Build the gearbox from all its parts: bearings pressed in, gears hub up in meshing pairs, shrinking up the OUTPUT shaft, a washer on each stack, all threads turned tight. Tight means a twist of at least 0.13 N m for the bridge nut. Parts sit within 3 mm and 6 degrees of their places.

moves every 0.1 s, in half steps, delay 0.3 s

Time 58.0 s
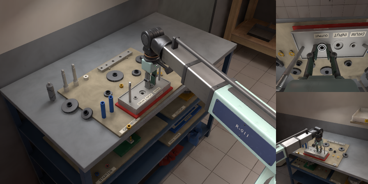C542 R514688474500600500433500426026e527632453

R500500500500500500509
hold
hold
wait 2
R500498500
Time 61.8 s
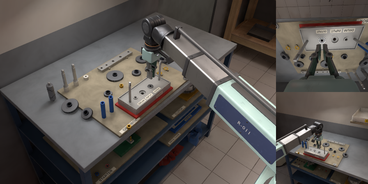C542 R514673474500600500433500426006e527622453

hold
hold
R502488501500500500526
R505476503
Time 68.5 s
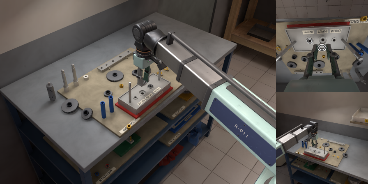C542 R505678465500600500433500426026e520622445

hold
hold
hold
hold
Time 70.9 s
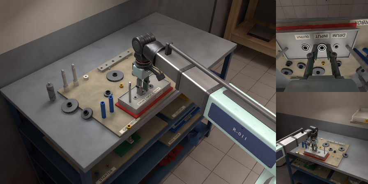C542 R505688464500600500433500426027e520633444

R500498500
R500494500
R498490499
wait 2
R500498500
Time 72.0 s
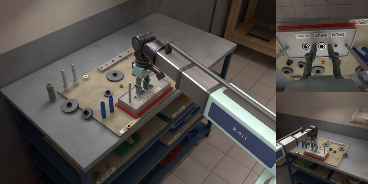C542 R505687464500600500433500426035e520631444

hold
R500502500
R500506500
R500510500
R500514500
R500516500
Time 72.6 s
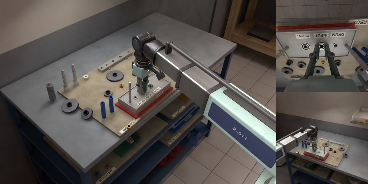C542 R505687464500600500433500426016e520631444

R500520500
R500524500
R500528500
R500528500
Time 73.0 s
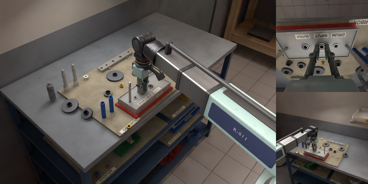C542 R505688464499600500433500426016e520632444

hold
hold
R500518500
R499504502498500499515
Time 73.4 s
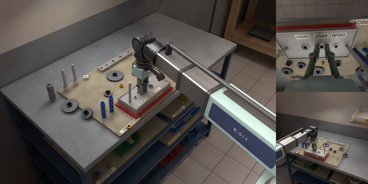C542 R505688464499600501433500426017e520633444

R491478504
R477450508
R442438519
R409442530
R382456538
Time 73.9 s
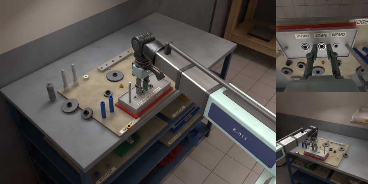C542 R504687465500600500433500426032e520632444

R371464541
R368466542
R365466543
R365466543
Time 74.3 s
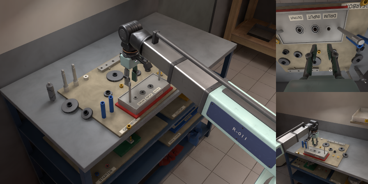C542 R490678469500600500433500426032e508624449

R365466543
R365468543
R365468543
R365468543
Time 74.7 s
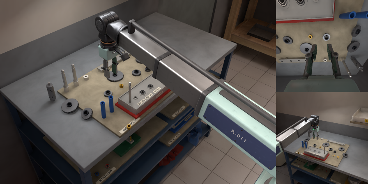C542 R468672476500600500433500426032e488619457

R368468542
R378470541
R394476536
R423490524
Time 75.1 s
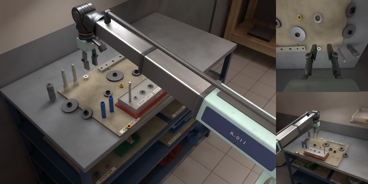C542 R447667483500600500433500426032e467614465

R451506514
hold
R491508504
R497504501
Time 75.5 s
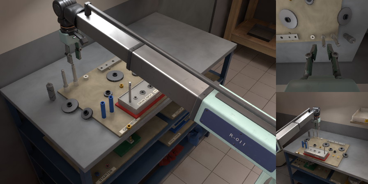C542 R431664488500600500433500426032e450610472

hold
hold
hold
hold
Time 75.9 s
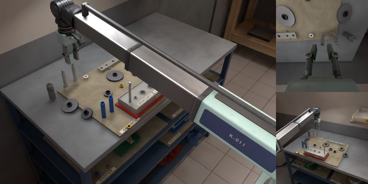C542 R429665489500600500433500426032e447611473

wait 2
R500508500
R498516499
R498532499
R498544499
R498554499
R498556499
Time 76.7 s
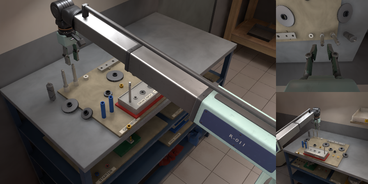C542 R429667489500600500433500426032e447612472

R500546500
R500536500
R500522500
hold
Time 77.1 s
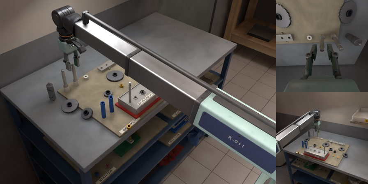C542 R428675489500600500433500426032e447619472

hold
R500500500500500500475
hold
hold
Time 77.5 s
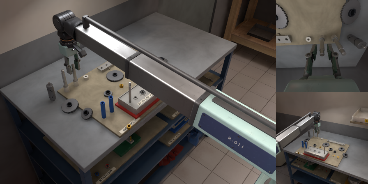C542 R428678489500600500433500426032e447623472

hold
hold
hold
hold
hold
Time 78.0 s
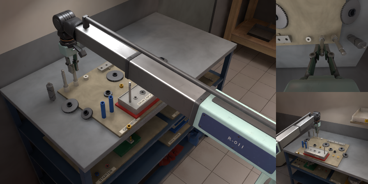C542 R428678489500600500433500426014e447623472

R500490500
R500476500
R500448500
R505424498
R532416495
R563424489
R598448483
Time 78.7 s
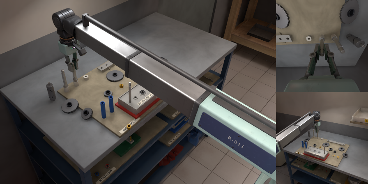C542 R428675489500600500433500426014e447621472

R622474477
R634492475
R639500475
R640502476
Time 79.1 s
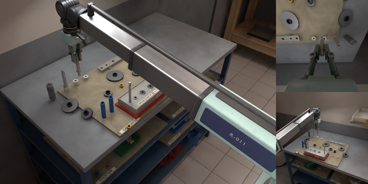C542 R436663488500600500433500426014e455610471

R640502476
R643502475
R641502474
R641502474
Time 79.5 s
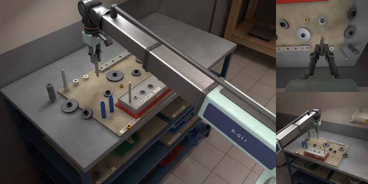C542 R458662484499600500433499426014e475610466

R641500474
R640500476
R639500475
R629502477
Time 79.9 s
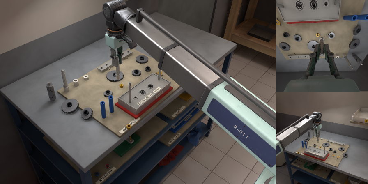C542 R481663480499600500433499426014e497610461

R612504479
R580512487
R548518492
R522516496
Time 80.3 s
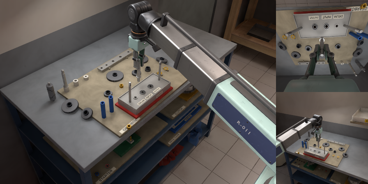C542 R503663476499600500433499426014e517611456

hold
hold
hold
hold
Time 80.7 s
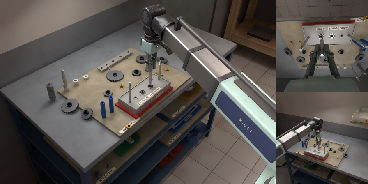C542 R514665474500600500433500426014e527613453

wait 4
R499506502
R500514504
R500520504502500501500
R501524503
R500528500
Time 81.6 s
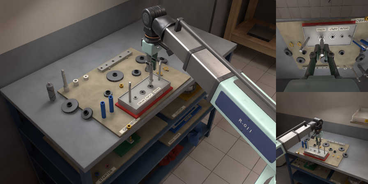C542 R514666474500600500433500426014e527614453

R500532500
R500530500
R500524500
hold
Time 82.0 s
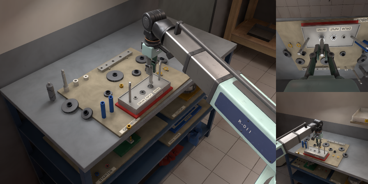C542 R514670474499600501433500426014e527617453

hold
hold
hold
R500500500500500500516
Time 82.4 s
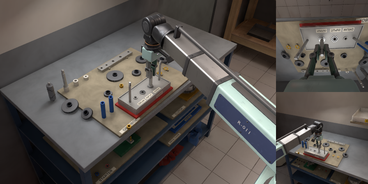C542 R514674474499600501433500426014e527621453

hold
hold
hold
R500498500
R500488500
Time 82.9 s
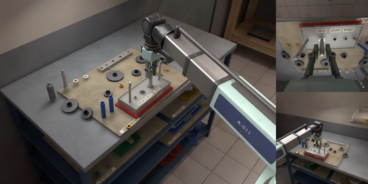C542 R514674474499600501433500426030e527621453

R500474500
R500444500
R494422499
R461422501
R421440503
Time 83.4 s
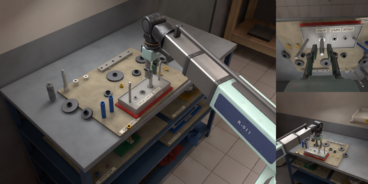C542 R514673474499600501433500426030e527619453

R383468505
R364488508
R355502508
R350508508
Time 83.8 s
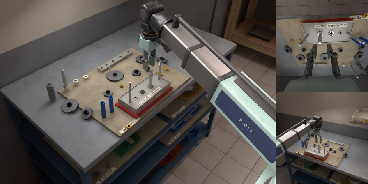C542 R509661475499600501433500426030e523610454

R351510506
R351510506
R351512506
R349512507
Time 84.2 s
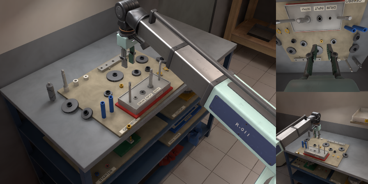C542 R487660476500600501433500426030e502608456

R350510508
R350510508
R351510506
R353512507
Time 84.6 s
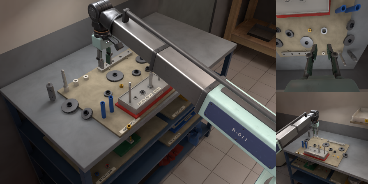C542 R463662477500600501433500426030e480609459

R361510504
R376508506
R404506505
R435504503
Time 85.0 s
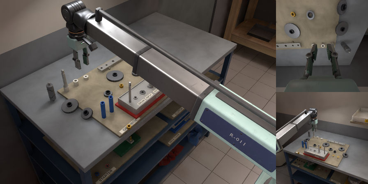C542 R439664478500600501433500426030e457611461

R463502501
hold
R495500502498500499500
hold
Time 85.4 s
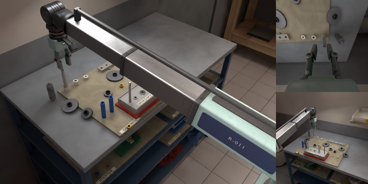C542 R421665479500600501433500426030e441611463

hold
R500500500
hold
hold
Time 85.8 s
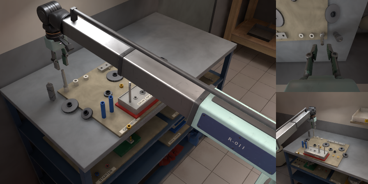C542 R419665479500600500433500426030e439611463

hold
R501508498
R501518498
R499534497
R499546497
R499554497
R501554498
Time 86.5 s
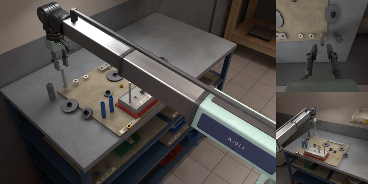C542 R419667479500600500433500426030e439612463

R500546500
R500536500
R500522500
hold
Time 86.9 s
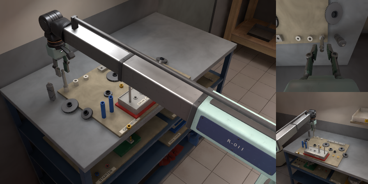C542 R419675478500600500433500426030e439619463

hold
R500500500500500500477
hold
R500500500
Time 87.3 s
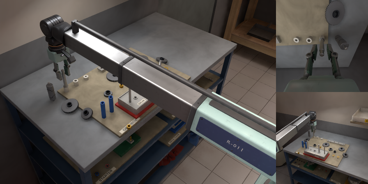C542 R419678478500600500433500426030e439623463

hold
hold
hold
R500490500
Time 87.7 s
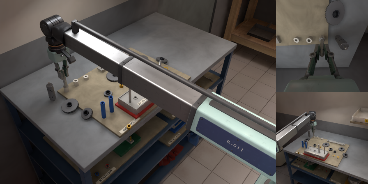C542 R419678478500600500433500426014e439623463

R500476500
R500448500
R505424498
R532416495
R565424490
R600448484
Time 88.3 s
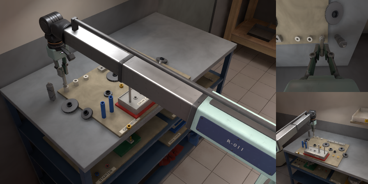C542 R419674478500600500433500426014e439621463

R622474480
R633492477
R639500475500500500500
R640502476
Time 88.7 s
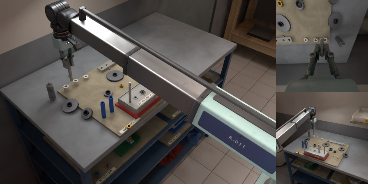C542 R430663477500600500433500426014e446610461

R641502474
R640502476
R641502474
R640502476
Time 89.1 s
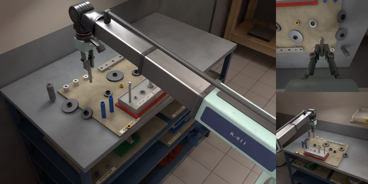C542 R452663473499600500433500426014e467610457

R641500474
R640500476
R639502475
R629502477
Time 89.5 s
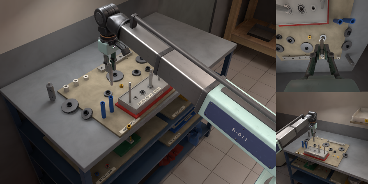C542 R475663469499600500433500426014e489610452

R613504480
R580510487
R549518493
R522516496
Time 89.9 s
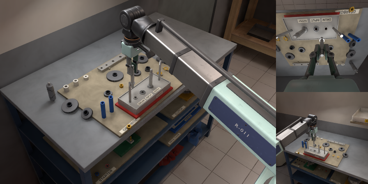C542 R497663465499600500433499426014e510611447

hold
hold
hold
hold
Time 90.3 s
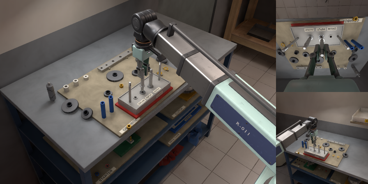C542 R505666464500600500433500426014e519613444

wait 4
R499506502
R501514503
R501520503
R499524502
R500528500
R500532500
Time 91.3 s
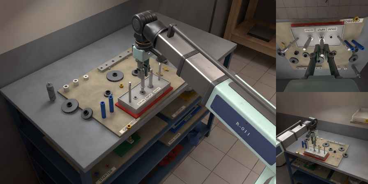C542 R505667464500600500433500426014e520614444

R500530500
R500524500
hold
hold
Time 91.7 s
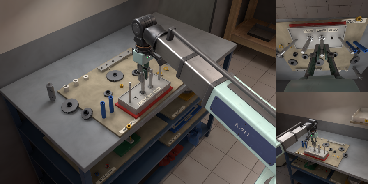C542 R505671464500600500433500426014e520618444

hold
hold
R500500500500500500516
hold
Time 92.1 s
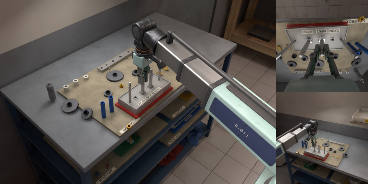C542 R505674464500600500433500426014e520621444

hold
hold
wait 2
R500498500
R500488500
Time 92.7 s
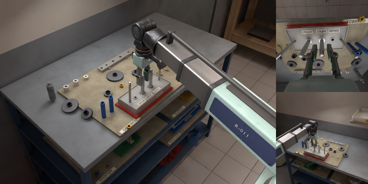C542 R505674464500600500433500426030e520621444

R500472500
R500442500
R494422506500500500508
R474440531
R450476564
R429518589
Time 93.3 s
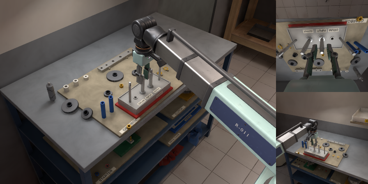C542 R505671464500600500433500426030e520617444

R420546602
R416560605
R415564606
R414566608
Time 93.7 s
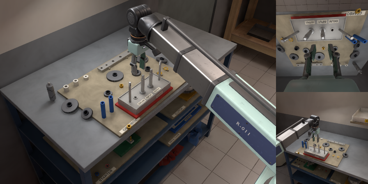C542 R499664472500600500433500426038e513612452

R416568605
R423568595
R436568581
R457560554
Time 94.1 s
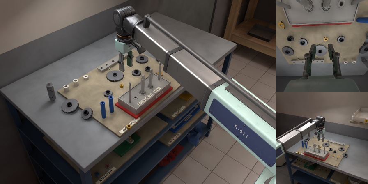C542 R485674489500600500433500426038e500620469

R477548531
R491530513
hold
R499506502
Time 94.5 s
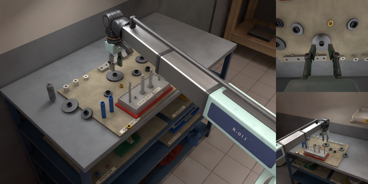C542 R474685503500600500433500426038e489629483

hold
hold
hold
hold
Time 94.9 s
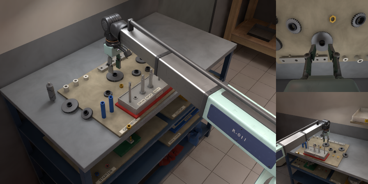C542 R473689504500600500433500426038e488633484

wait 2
R500514500
R498528499
R498538499
R498540499
R500528500
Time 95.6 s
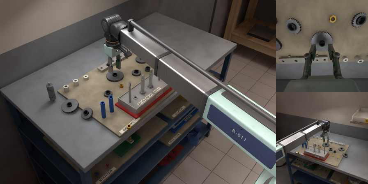C542 R473690504500600500433500426038e488633484

R500516500
hold
hold
R500502500500500500474
